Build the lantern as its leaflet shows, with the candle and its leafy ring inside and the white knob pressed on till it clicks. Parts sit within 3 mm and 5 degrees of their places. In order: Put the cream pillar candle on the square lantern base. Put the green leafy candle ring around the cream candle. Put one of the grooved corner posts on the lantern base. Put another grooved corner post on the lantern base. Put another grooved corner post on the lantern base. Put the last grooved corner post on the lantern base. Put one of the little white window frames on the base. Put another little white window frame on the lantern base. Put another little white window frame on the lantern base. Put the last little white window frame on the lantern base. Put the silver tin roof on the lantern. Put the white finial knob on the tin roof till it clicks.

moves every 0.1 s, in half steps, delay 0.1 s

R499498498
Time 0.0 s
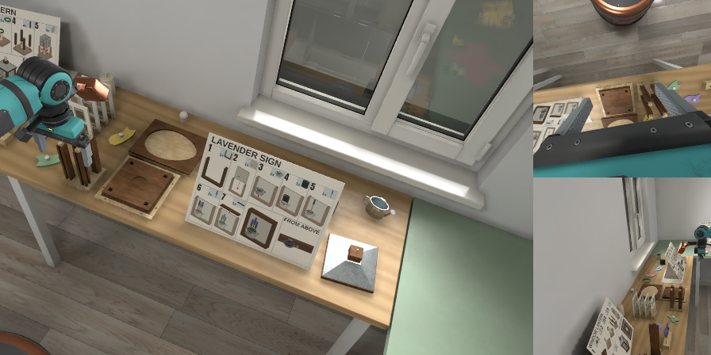C550 R410721434500600500404500528110

R498490499
R498476499
R496450501
R495424504
R489400513500502500500
R482384526500506500500
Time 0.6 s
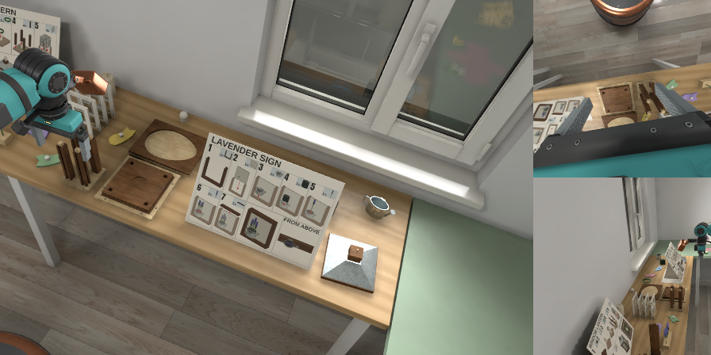C550 R409712435500600500404500528110

R476384538500508500500
R474396545500508500500
R475420539500506500500
R480444530500504500500
R487466517
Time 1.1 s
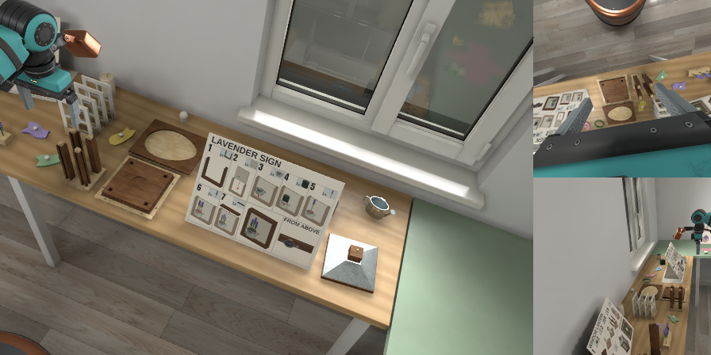C550 R405692442500600500405500532110

hold
hold
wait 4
R499496496
hold
hold
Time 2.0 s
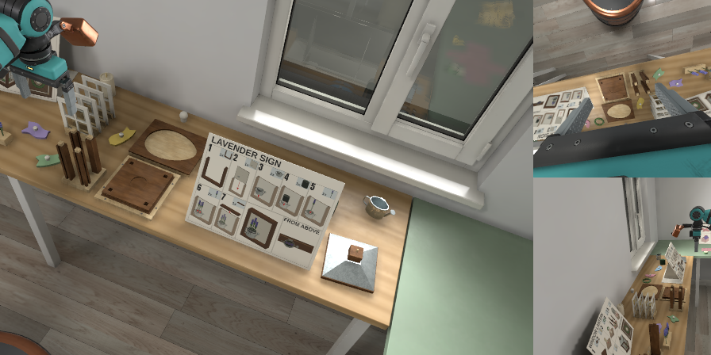C550 R404688445500600500406500533110

hold
hold
B504501500
B514503500
B528507500
B542510501
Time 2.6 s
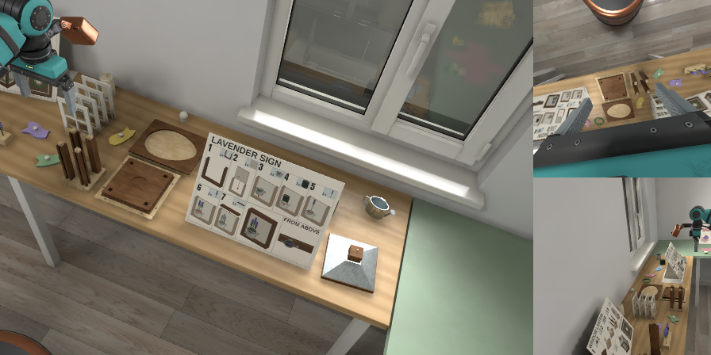C550 R404687447500600500406500533110

B552513501
B558514501
B561515501
B561514501
B556513500
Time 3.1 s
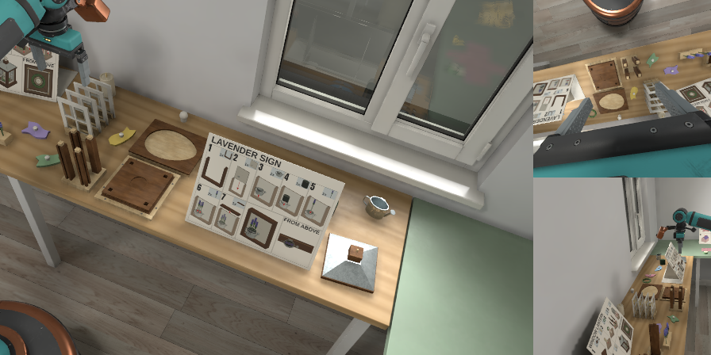C550 R404688474500600500405500533110

B548511500
B536509501
B523505501
hold
hold
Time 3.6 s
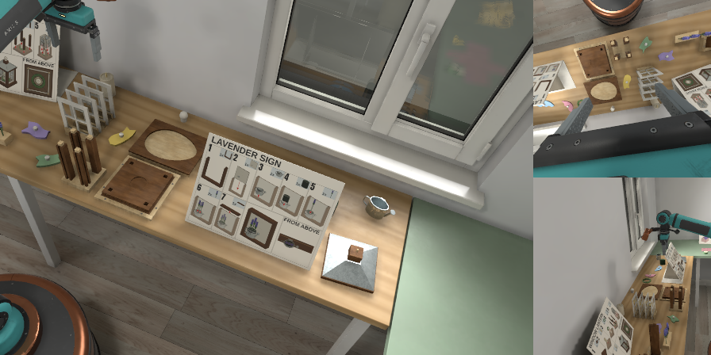C550 R405688497500600500405500532110

hold
hold
R499500503
hold
hold
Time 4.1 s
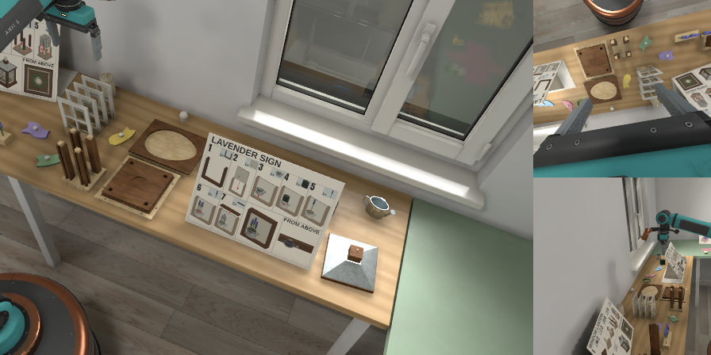C550 R405688497500600500405500532110

E501504
E507522
E517552
R499498498 E529587
E539616
E545634
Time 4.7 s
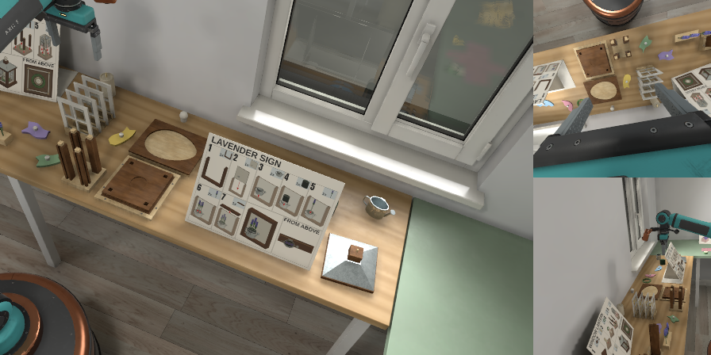C550 R405688497500600500405500532110

E545636
E540622
E531593
E519556
hold
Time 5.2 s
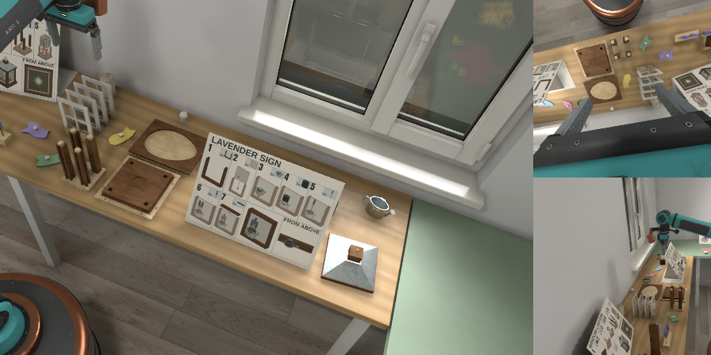C550 R405688497500600500405500532110

hold
hold
hold
hold
hold
R496506508500492500460
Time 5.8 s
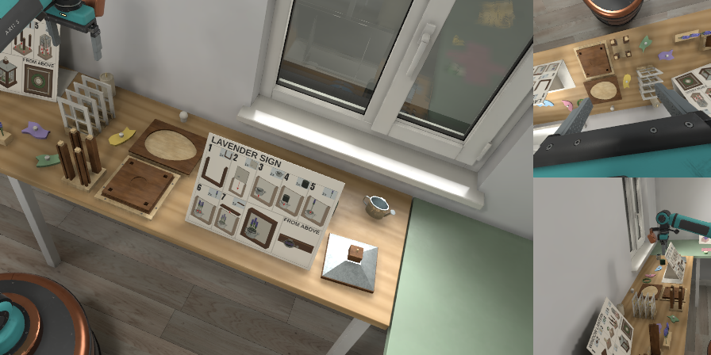C550 R405688497500600500405500532110

R494518521501482497500
R493536542501466496500
R490552564502450493500
R488570585502432491500
R484584604502420489500
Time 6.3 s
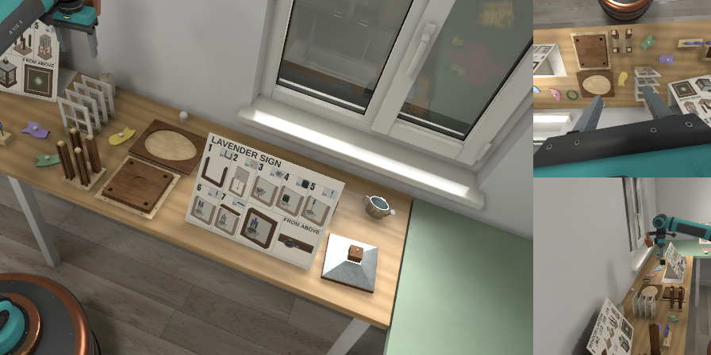C550 R404696507503600501400503506070

R482592613501412488500
R482596619501408488500
R482598619498406487500
R483598621496404486500
R483598620497406485500
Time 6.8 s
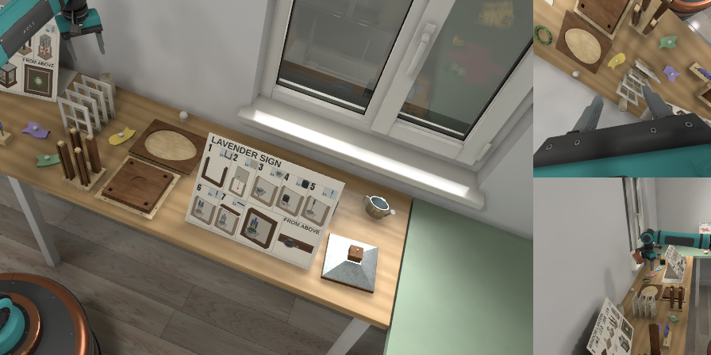C550 R401715530510599504415510448070

R482598620495406484500
R483598620494406483500
R483598622492406483500
R483598622490408483500
R484598620488408481500
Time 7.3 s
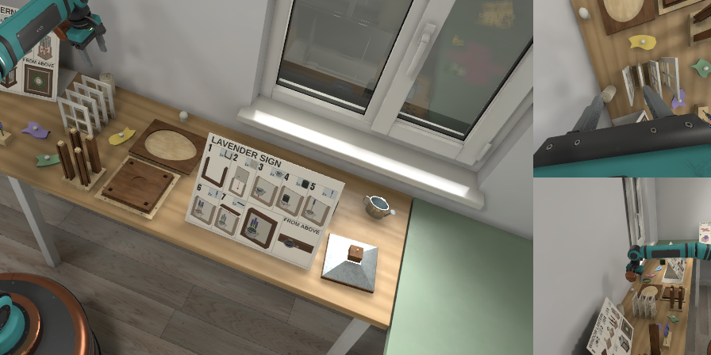C550 R397736556517598508471513405070

R483596617487410480500
R483592612486414481500
R484584595489426483500
R487574577490440486500
R494560546494462492500
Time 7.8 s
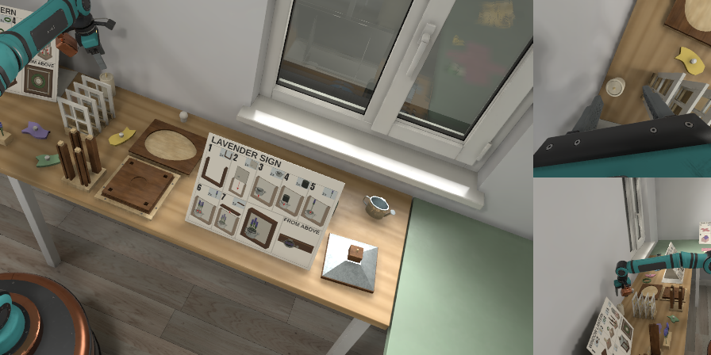C550 R394757580524596512534503406070

R497546523
R499528506501494498500
hold
hold
hold
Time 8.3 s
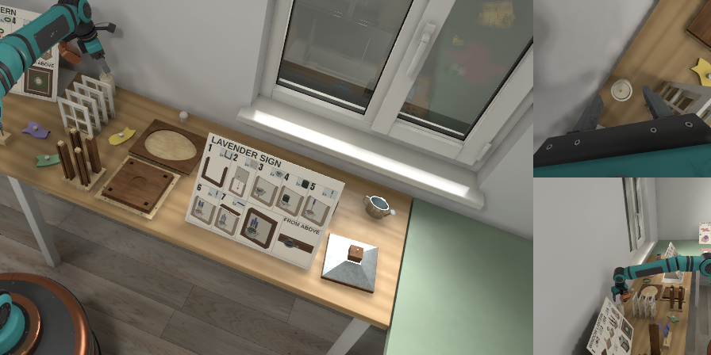C550 R393765585526596513546500411070

R501510498
R501524498
R503544499
R503558499
R503566499
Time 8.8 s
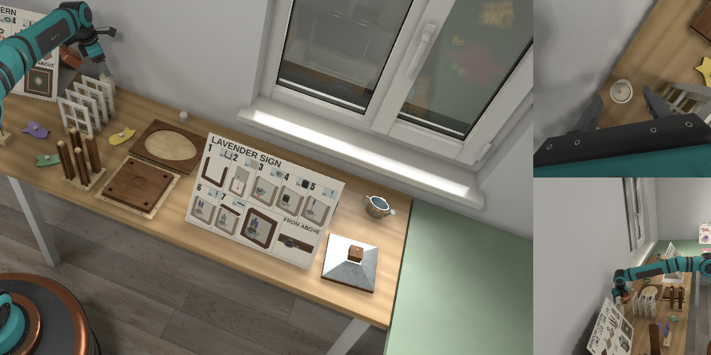C550 R394772585526596513546500411070

R502572496
R501570498
R499568497
R499554497
R499540497
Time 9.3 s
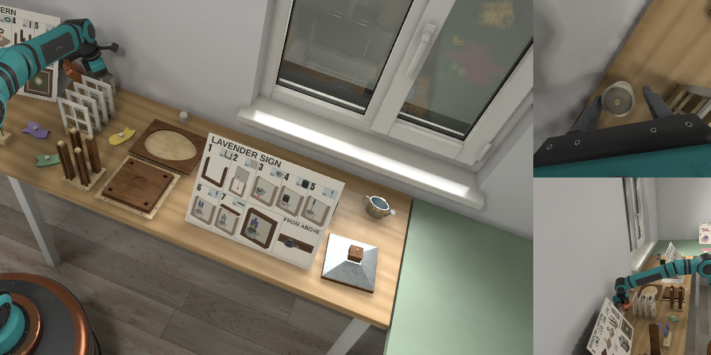C550 R394786585526596513546500411070

R501520498
R501508498
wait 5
R501496498
hold
hold
R501496498500500500460
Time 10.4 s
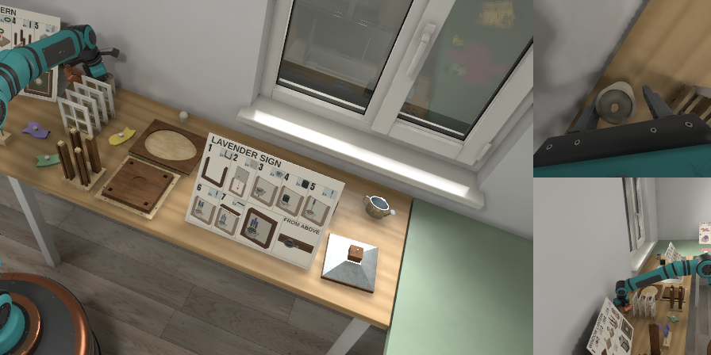C550 R394790585526596513546500411070

R501498498500500500460
R501498498500500500460
R501498498500500500460
R501498498500500500490
R501498498500500500490
R501498498500500500490
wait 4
R499480497
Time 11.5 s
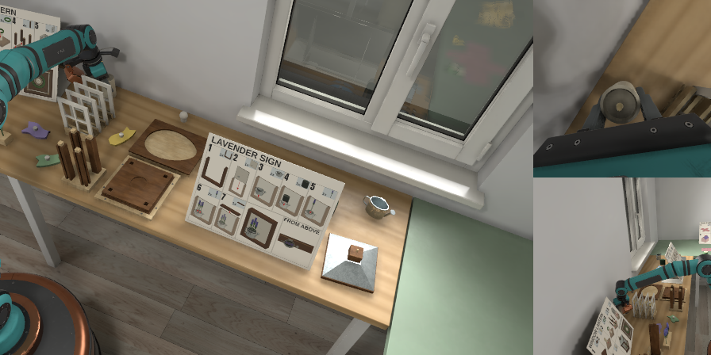C550 R394790585526596513546500411049

R499460497
R498422499
R501390498
R501360498
R501344498
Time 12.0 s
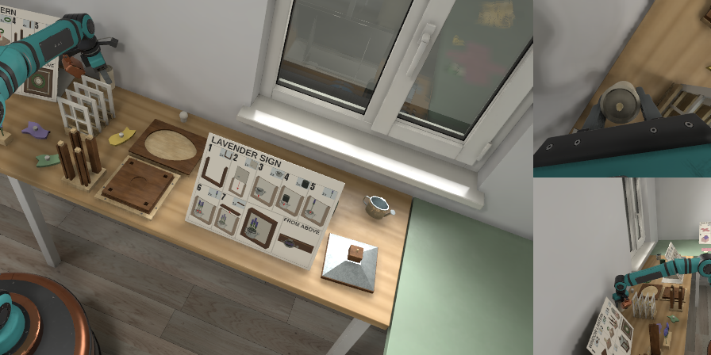C550 R394777585526596513546500411049

R501338498
R503338495500502500500
R509346478499508502500
R518360455501514503500
R535398421500526504500
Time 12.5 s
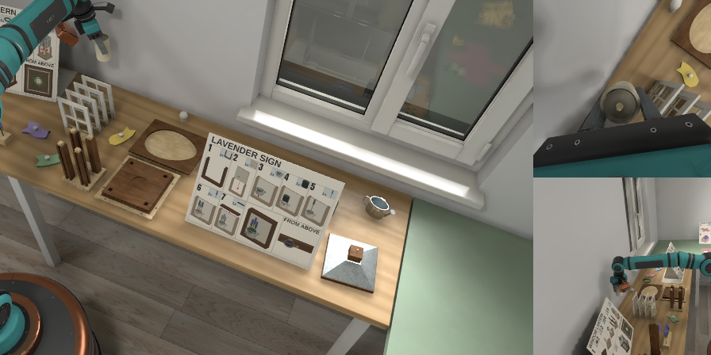C550 R394743583525596512544500410049

R547436390500538504500
R559476366499546506500
R562502356498550506500
R564516350498552506500
R564520350497552504500
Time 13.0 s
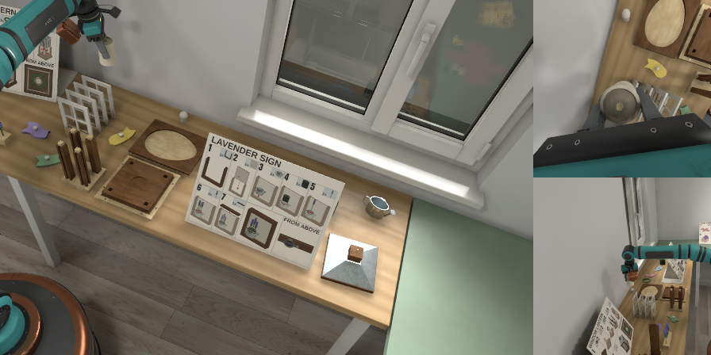C550 R405734559524597505516501401049

R564520348498554504500
R564520348496554502500
R564522347496554502500
R564522347496552500500
R563522348498552498500
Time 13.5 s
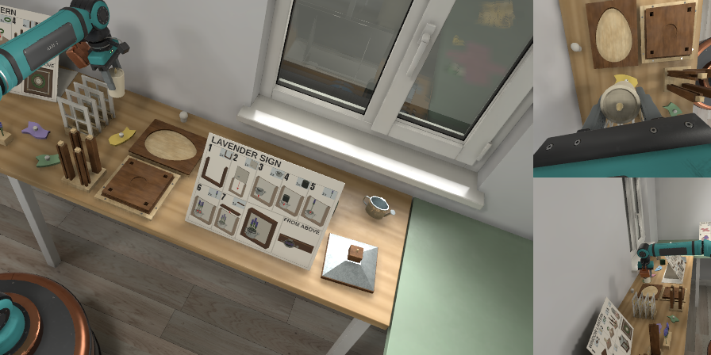C550 R419739527522597495476500403049

R563522349497552497500
R563520348496552495500
R562522350496552495500
R561534356494550494500
R555550367496546493500
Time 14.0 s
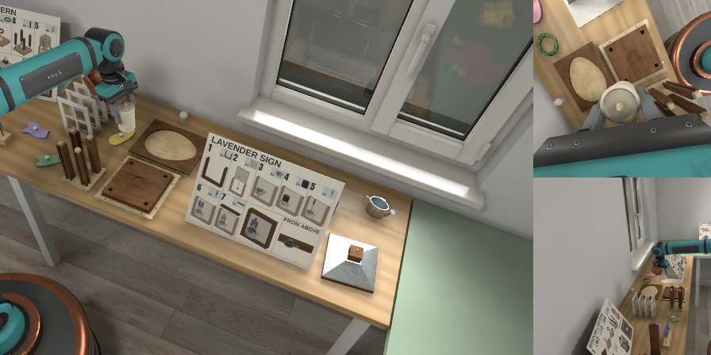C550 R433744495519597485441499419049

R544570394495538494500
R532586422496528496500
R518598453497516497500
R510600474499508499500
R502584489
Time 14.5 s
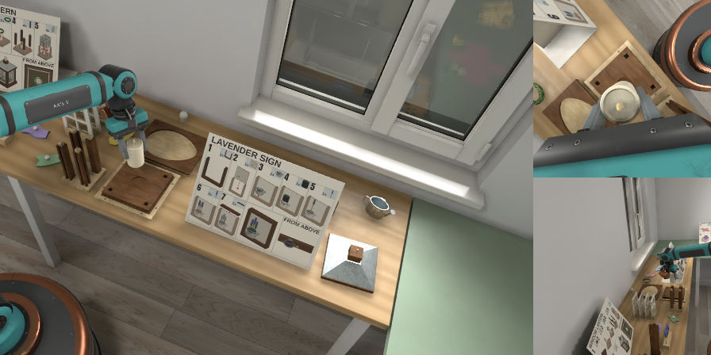C550 R441764475518596478424499435049

R500562494
R498534499
hold
R498500499
hold
